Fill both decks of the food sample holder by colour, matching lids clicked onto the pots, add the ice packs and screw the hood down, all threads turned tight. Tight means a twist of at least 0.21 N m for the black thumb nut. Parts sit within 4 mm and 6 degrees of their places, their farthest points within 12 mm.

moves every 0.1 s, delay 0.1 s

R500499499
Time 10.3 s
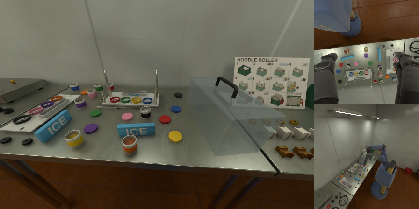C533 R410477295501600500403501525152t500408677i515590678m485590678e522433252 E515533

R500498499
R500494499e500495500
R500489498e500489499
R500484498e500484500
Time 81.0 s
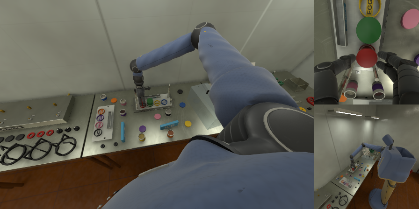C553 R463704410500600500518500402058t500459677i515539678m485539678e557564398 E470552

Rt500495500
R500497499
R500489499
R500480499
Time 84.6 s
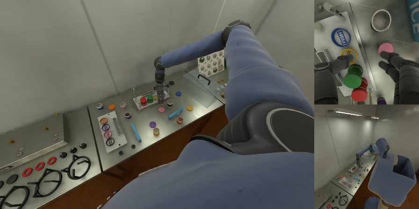C553 R504703417500600500518500402070t500453677i515545678m485545678e593560391 E470552

hold
hold
hold
hold
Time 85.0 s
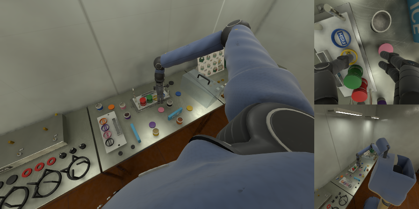C553 R502703417500600500518500402070t500453677i515545678m485545678e590559391 E470552

hold
hold
R501497499
R503488498500501500500
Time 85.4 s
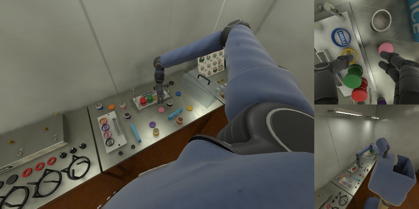C553 R502703417500600500518500402070t500453677i515545678m485545678e591559391 E470552

R509478497500502500500
R524476498500504500500
R538480500500506500500
R547490506500507500500e539496484
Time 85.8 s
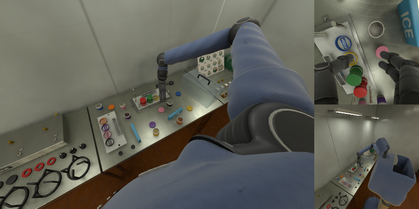C553 R510695416500600500513500401070t500453677i515545678m485545678e598556388 E470552

R548499512500507500500e533499484
R547507518500507499500e526505486
R545511522500508499500e521506488
R541513526500508500500e515507492
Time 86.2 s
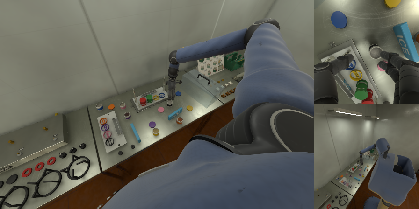C553 R530696424500600500502500400070t500453677i515545678m485545678e613555381 E470552

R538514529500508500500e508506495
R535516532501508500500
R531517535501508499500
R525520535501507499500
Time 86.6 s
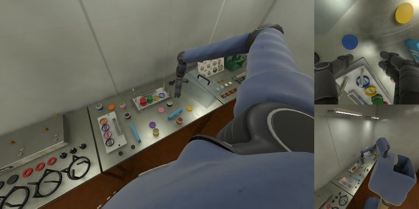C553 R545703435499600499491499400070t500453677i515545678m485545678e618559378 E470552

R518521535501505500500
R511520526501504500500
R504516515
R501507505
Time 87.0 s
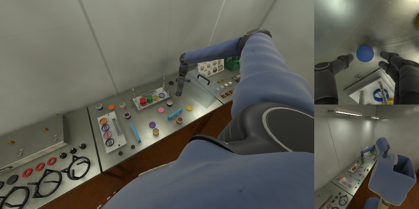C553 R553714451500600498483498402070t500453677i515545678m485545678e612564381 E470552

R500501500
hold
R499498498501501500500
hold
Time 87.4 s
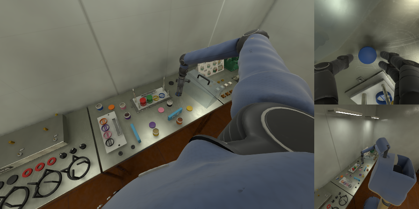C553 R554715452500600499482499402070t500453677i515545678m485545678e610566382 E470552

hold
R500498499
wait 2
R500497499
hold
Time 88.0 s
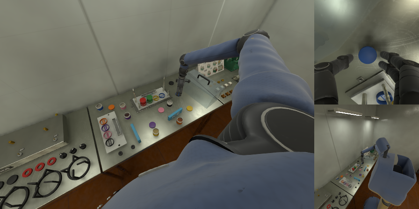C553 R554716452500600500482500402070t500453677i515545678m485545678e611566382 E470552

hold
hold
R500506498
R500513498e489509506
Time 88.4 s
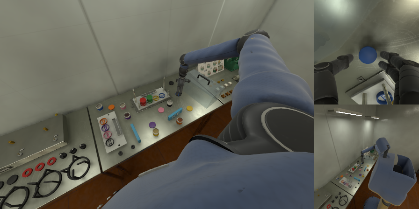C553 R554716452500600500482500402070t500453677i515545678m485545678e611566382 E470552

R500513499t500504500i500497500m500497500e489507505
R500509499t500502500i500498500m500498500
Rt500505500i500496500m500496500
Rt500501500i500499500m500500501
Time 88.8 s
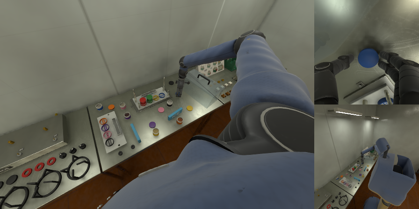C553 R554720452500600500482500402066t500455677i515543678m485543678e608567383 E470552

Rt500499500i500501500m500501500
Rt500499500
Rt500505500i500496500m500496500
Rt500505500
Rt500505500m500495500
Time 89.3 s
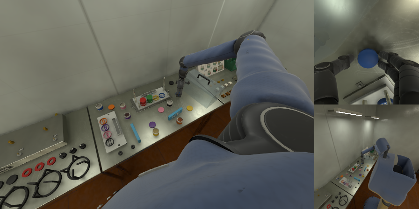C553 R554720452500600500482500402064t500456677i515543678m485542678e608567383 E470552

R500498498t500505500i500495500m500495500
Rt500505500i500495500m500495500
Rt500505500i500495500m500495500
Rt500500499i500495500m500501500
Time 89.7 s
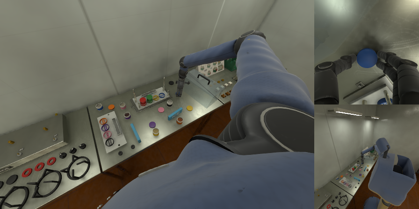C553 R554720452500600500482500402053t500462677i515536678m485537678e609567383 E470552

Rt500503499i500499500m500498500
Rt500507498i500497499m500496499
Rt500510498i500496499m500493499
Ri500495499
Ri500494499
hold
R499492499
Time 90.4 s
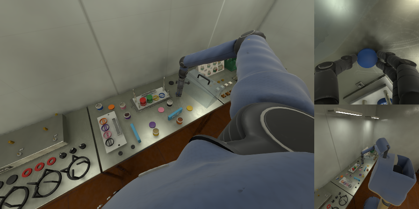C553 R554720452500600500482500402051t500463676i515536678m485537678e609567383 E470552

R499481498
R495469492500499500500
R487460485500498500500
R478458477
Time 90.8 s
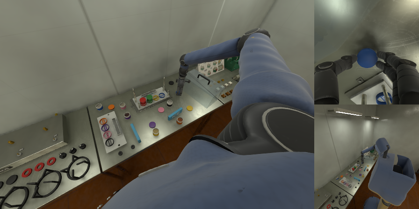C553 R554714450500600500482500402050t500463676i515535678m485537678e612564381 E470552

R471462472500498499500e503486499
R465468470e497487501
R462473470499498500500e493490504
R459476470499498500500e489492507
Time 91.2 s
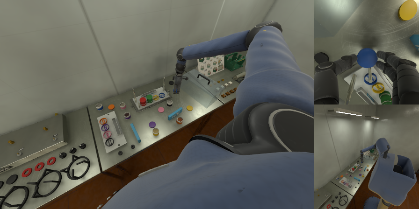C553 R542698440500600501485501401050t500463676i515535678m485537678e615557380 E470552

R458480470499498500500e485495508
R456482471499497500500e481497510
R455483472499497500500e478496512
R453483474499498500500e473496513
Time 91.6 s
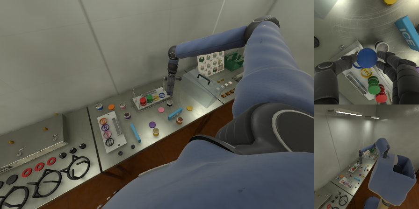C553 R525689428500600501488501401050t500463676i515535678m485537678e610553383 E470552

R453486475499498500500e470495514
R452487476499497500500
R450486477500497501500
R451490478500497500500
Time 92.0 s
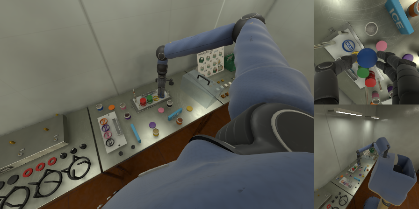C553 R504685417500600500492500400050t500463676i515535678m485537678e598553388 E470552

R451489480e459496513
R450490480499498500500
R449490482500497500500
R448491483500497501500
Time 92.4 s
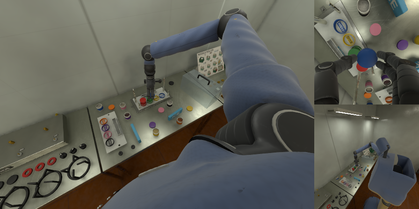C553 R483680408501600500496500400050t500463676i515535678m485537678e580550394 E470552

R448493484500497501500e456498508
R449493485500497500500
R448493486500497500500
R448495488500497500500
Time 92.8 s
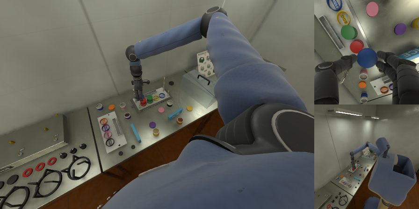C553 R464678403500600500500500400050t500463676i515535678m485537678e560549397 E470552

R448495489500497501500
R446495489500497501500e451500499
R447497491500497500500
R446497493
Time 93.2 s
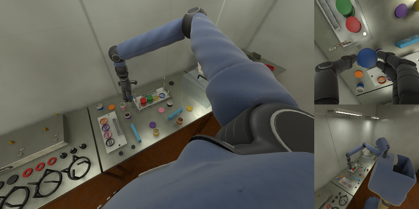C553 R439676397500600499505499400050t500463676i515535678m485537678e539550398 E470552

R447498494501498501500
R446500495501497501500
R447501497500497501500e448504488
R447502499500498500500e447505486
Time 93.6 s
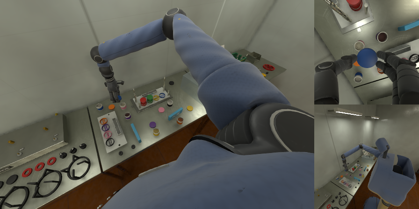C553 R415675395500600499509499400050t500463676i515535678m485537678e517551395 E470552

R447503500501498500500e446508483
R447507501501498501500
R448509504501498501500
R450513506501498501500
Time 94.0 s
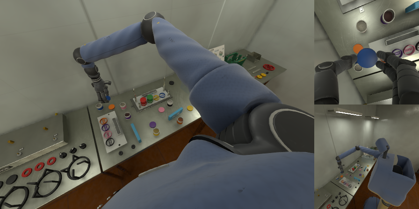C553 R395676395501600499512499401050t500463676i515535678m485537678e493553387 E470552

R451517508501498501500
R456524509502498501500
R463531509502498501500
R475533507
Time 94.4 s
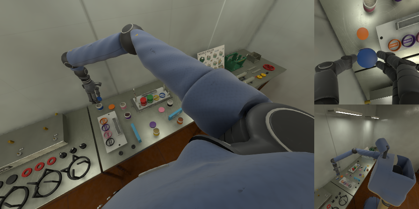C553 R371685399500600499515499401050t500463676i515535678m485537678e471561375 E470552

R488527505501499500500
R497518502
hold
hold
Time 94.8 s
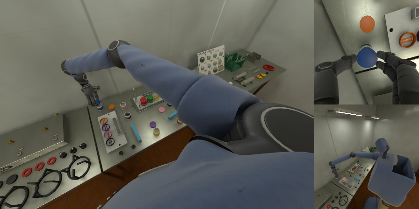C553 R364697402501600498517498401050t500463676i515535678m485537678e460571366 E470552

hold
R501499499501500500500
hold
R500499498
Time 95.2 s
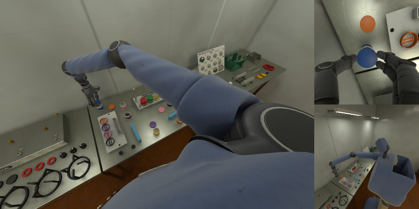C553 R364697402500600500517499401050t500463676i515535678m485537678e460571366 E470552

R500499498
R500500498
R500507498
R500514497
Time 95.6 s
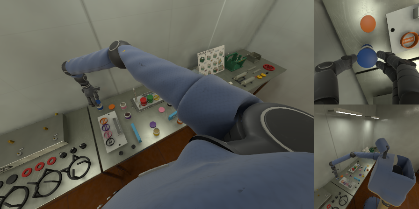C553 R364697402500600500517500401050t500463676i515535678m485537678e460571366 E470552

R500517497
R500515498
R501508499
hold
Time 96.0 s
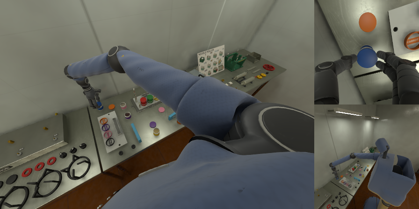C553 R364704402500600499517499401050t500463676i515535678m485537678e458576364 E470552

hold
hold
R500499498
hold
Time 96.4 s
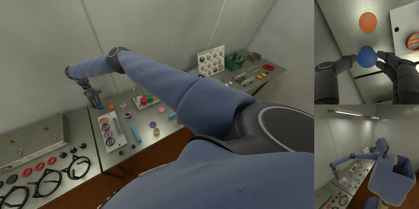C553 R364705402500600500517500401050t500463676i515535678m485537678e458577364 E470552

R500501498
R500504498
R501506498
R501506498
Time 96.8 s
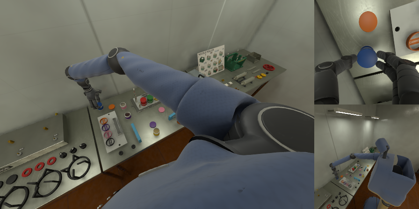C553 R364706402500600500517500401050t500463676i515535678m485537678e458578363 E470552

R500504499t500507499m500493498
R500502498
hold
hold
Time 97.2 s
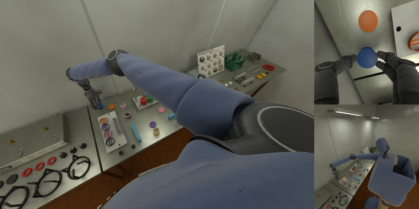C553 R364708402500600500517500401050t500463676i515535678m485536678e457579363 E470552

Rt500511498i500492498m500491498
R500503498t500521495i500484496m500483496
Rt500531489i500476492m500475493
R501503498t500531489i500476493m500475493
R501505498t500531489i500476493m500474493
R501506498
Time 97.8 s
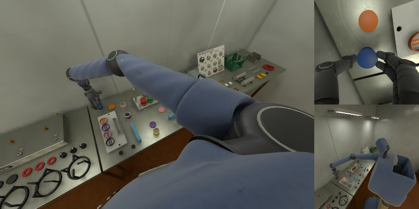C553 R364708403500600500517500401048t500465676i515534677m485536677e457580363 E470552

R501507497
R501508497
R501510497t500532489m500475494
R500510498
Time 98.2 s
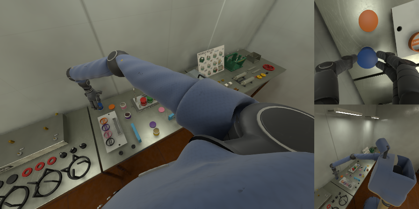C553 R363709403500600500517500401048t500465676i515534677m485536677e456580363 E470552

R500510498
hold
R501510497
hold
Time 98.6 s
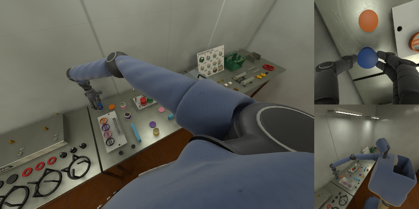C552 R363709403500600499517499401048t500465676i515535677m485536677e455581362 E470552

hold
R501498497t500529490i500477494m500476494
R502484496t500524492i500481496m500480496
R507467494501499500500t500521494i500484497m500482497e516473518
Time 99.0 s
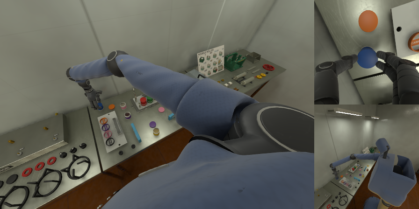C553 R363708403500600499517499401048t500465676i515535677m485536677e456580363 E470552

R516452491t500519495i500485497m500484497e526460527
R529452486500498500500t500517496i500486497m500485497e536463531
R538460483499497500500t500516496i500487497e542472531
R544470485499497500500t500516496m500486497e545478529
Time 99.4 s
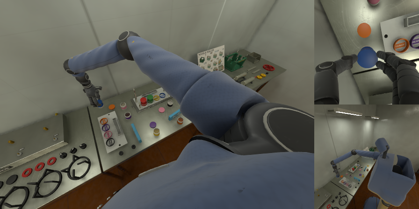C553 R371693399500600501519501402049t500465676i515535678m485537678e470565374 E470552

R547476487499497499500t500515496i500488497m500487497
R550482489498497499500
R551484491498497499500m500488497
R553487494499497499500i500489498
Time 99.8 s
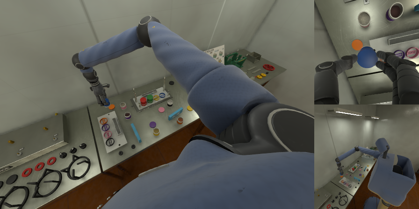C553 R393682393499600501524501403049t500464676i515535678m485537678e492555387 E470552

R554489496499497499500t500514497
R554491499499497499500e547491513
R554492502499497499500e547490511
R553494503499496499500e547493509
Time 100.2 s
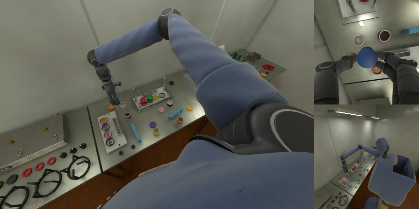C553 R416678393500600501528501404049t500464676i515535678m485537678e514550394 E470552

R554496506499496499500e548495507
R554497508499497500500e550496505
R552497510500497500500
R552498512500496499500
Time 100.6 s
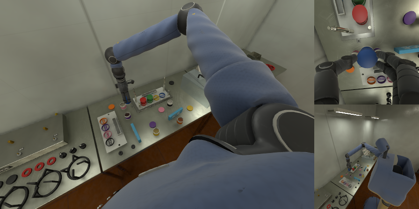C553 R439676396499600500533500406049t500464676i515535678m485536678e536546397 E470552

R551499513500496499500
R551500516500497499500e546498498
R550501518500497499500e543497496
R549502520499497499500e543499495
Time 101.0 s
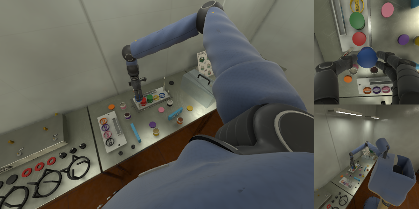C553 R459677402500600500538500407049t500464676i515535678m485536678e557545397 E470552

R548503522499497500500e542503494
R547503525500497500500e540501493
R546506525501497499500
R543507528501497499500
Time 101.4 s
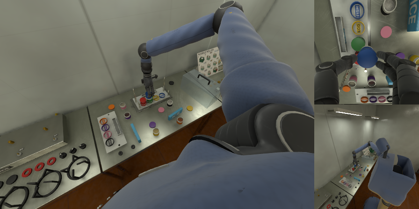C553 R482679414500600499543500410049t500464676i515535678m485536678e575544395 E470552

R541508530500497500500
R540511532500497500500e523506494
R538513534501497499500e515506496
R532517533501498499500e508509498
